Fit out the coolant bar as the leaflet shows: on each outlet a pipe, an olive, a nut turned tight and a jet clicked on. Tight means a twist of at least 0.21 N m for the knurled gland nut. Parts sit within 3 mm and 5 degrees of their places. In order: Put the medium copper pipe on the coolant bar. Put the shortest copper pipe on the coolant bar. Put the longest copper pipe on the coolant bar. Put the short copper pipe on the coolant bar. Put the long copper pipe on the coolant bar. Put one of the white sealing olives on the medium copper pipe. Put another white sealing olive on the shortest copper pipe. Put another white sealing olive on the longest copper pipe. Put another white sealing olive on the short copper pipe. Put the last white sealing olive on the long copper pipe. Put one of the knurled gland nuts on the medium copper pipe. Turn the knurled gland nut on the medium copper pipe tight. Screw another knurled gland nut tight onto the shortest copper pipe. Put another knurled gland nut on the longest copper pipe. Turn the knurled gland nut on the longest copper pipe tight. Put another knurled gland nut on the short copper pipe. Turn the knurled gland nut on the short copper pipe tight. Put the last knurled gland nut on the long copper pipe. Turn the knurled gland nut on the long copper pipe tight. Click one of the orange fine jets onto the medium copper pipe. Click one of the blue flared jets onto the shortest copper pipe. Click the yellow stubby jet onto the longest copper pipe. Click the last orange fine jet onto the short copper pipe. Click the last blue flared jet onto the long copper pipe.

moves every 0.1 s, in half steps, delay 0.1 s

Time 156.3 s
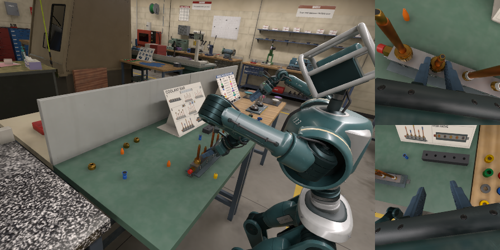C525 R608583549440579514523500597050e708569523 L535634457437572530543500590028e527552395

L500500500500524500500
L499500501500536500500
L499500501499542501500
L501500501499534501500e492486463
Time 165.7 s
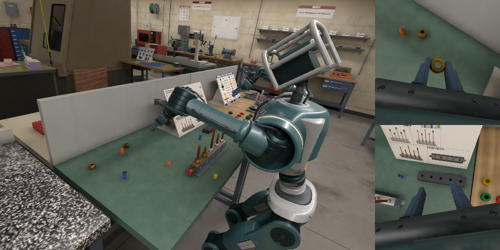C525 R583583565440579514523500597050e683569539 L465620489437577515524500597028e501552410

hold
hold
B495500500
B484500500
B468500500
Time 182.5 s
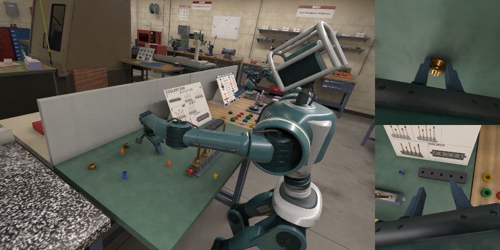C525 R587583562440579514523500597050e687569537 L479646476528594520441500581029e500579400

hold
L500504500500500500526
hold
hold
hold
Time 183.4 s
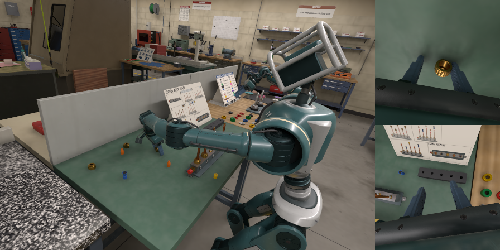C525 R587583562440579514523500597050e687569537 L478646476527594521441500581054e500579400

L500444500497500506500
L500454500490500515500
L500472500483500522500
L500482500478500527500
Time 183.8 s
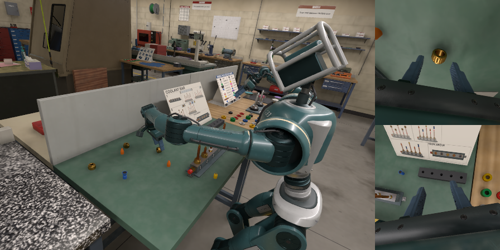C525 R587583562440579514523500597050e687569537 L479638475523596517441499581055e500573399

L500488500478500529500
L499488501480500531500
L499490501478500529500
L500490500480500528500
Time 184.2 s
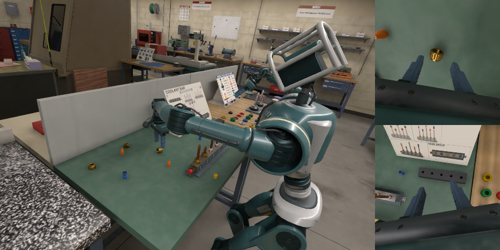C525 R587583562440579514523500597050e687569537 L478635475502600502441500581055e501566404

L501490501480500528500
L501490501478500529500e522470537
L501492501478498529500
L501490501478498529500
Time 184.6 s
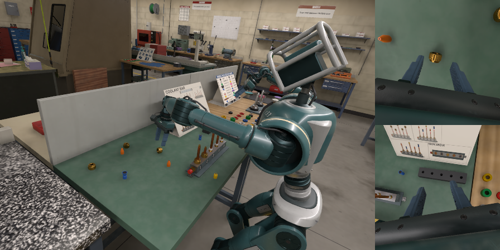C525 R587583562440579514523500597050e687569537 L479633476481597486441500581055e505560411

L504494501478500529500
L504496501478500529500
L503502500480500528500
L500506500480500528500
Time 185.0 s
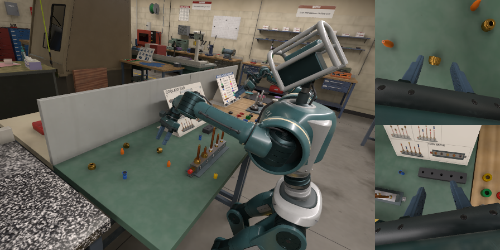C525 R587583562440579514523500597050e687569537 L479631476461588471441500580055e510558421

L497508500481500527500
L497508500484500521500
L499506499490500515500
hold
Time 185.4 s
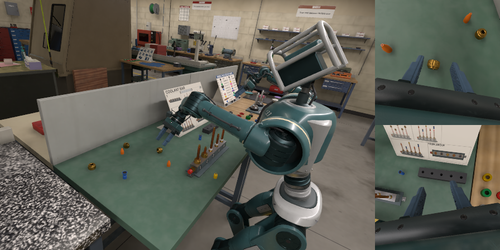C525 R587583562440579514523500597050e687569537 L479633476446574460441500581055e515560429

hold
hold
L500518497
L499534496
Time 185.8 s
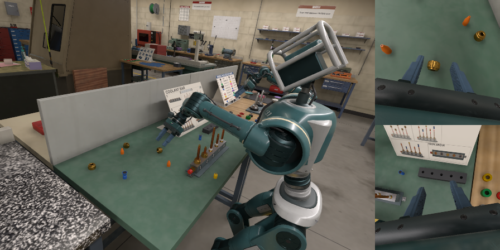C525 R587583562440579514523500597050e687569537 L479633476444572459441500580055e516561430

L497544494e494534500
L499542496e494536500
L499540496e494536497
L499532499
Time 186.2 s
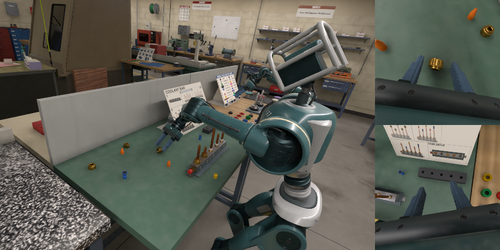C525 R587583562440579514523500597050e687569537 L479641475444572459441500580055e515567430

L501520499
hold
hold
hold
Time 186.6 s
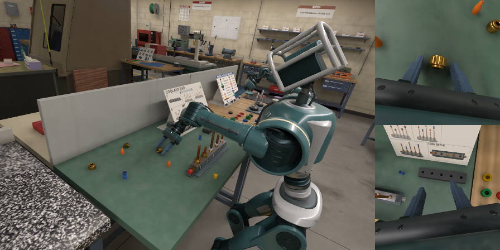C525 R587583562440579514523500597050e687569537 L479646474444572459441500580055e515571430

L500500500499500499460
L500500500499500499460
L500500500500500500460
L500500500500500500460
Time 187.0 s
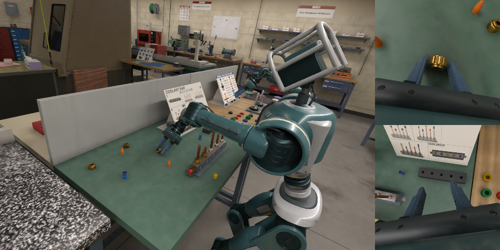C525 R587583562440579514523500597050e687569537 L479646474444572459441500580040e515571430

L500500500500500500465
hold
L500498500
L500488500
L500474500
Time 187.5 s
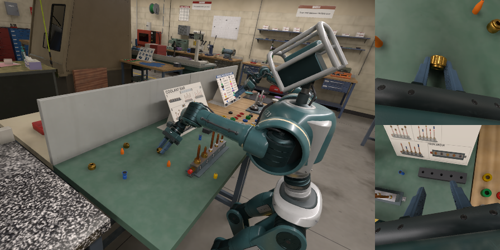C525 R587583562440579514523500597050e687569537 L479646474444572459441500581029e515571430

L500456500
L500446500
L500462500
L500486500
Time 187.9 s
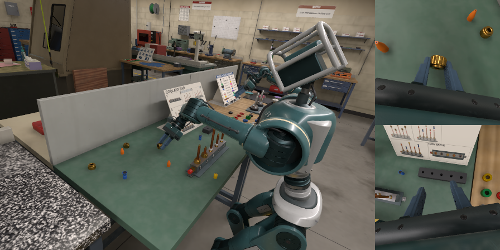C525 R587583562440579514523500597050e687569537 L478638474444572459441500581029e514565429

hold
hold
L501502501506500492500
L503506503513500482500
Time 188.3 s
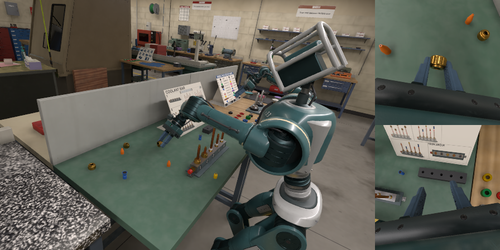C525 R587583562440579514523500597050e687569537 L478636474444572459441500580029e514564428

L503508503519500476500
L503508503522500471500
L504508504523500469500
L506508503523500469500
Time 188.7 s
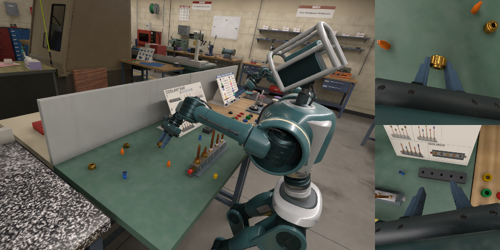C525 R587583562440579514523500597050e687569537 L479637475457585468441500581029e510564422

L507508504520502469500
L504506504520502469500
L504506504523500469500
L507506504523500469500
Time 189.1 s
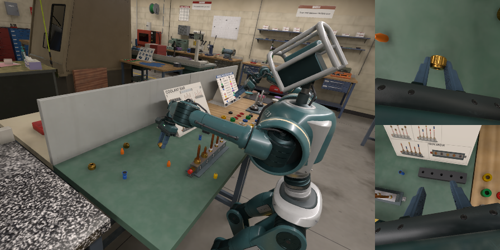C525 R587583562440579514523500597050e687569537 L480639476478596483441501581029e505565413

L507504504522500471500
L506504506522500471500
L506502506522500468500
L506502503522500468500
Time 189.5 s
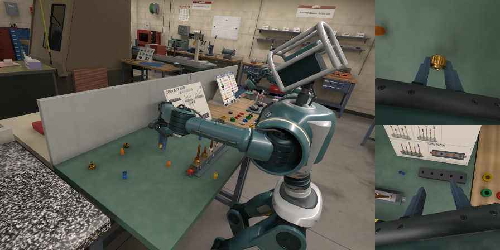C525 R587583562440579514523500597050e687569537 L482640477499600500441500581029e502569406

L506500503523500469500
L507500504522500471500
L506500506522500471500
L506500506523500469500
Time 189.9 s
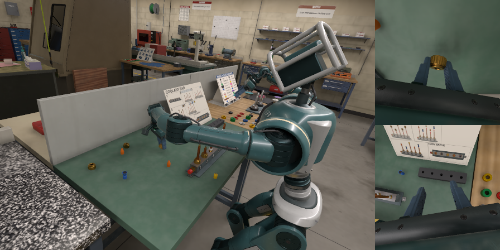C525 R587583562440579514523500597050e687569537 L483640478522596516441500581029e500575400

L506500503523500469500
L506500503522500471500
L504498504520500469500
L504498504520500469500
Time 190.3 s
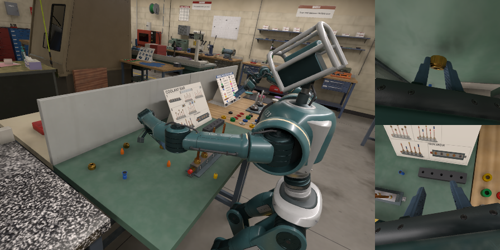C525 R587583562440579514523500597050e687569537 L484640479542585531441500581029e500582398

L504498504517500475500
L504502501514500480500
L503514500509500489500
L500526500
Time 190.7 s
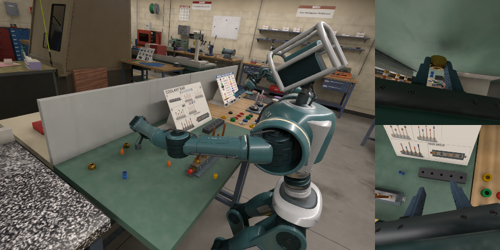C525 R587583562440579514523500597050e687569537 L485640480557571542441500581029e501588400

L500526500
L500522500
L500514500
L500508500
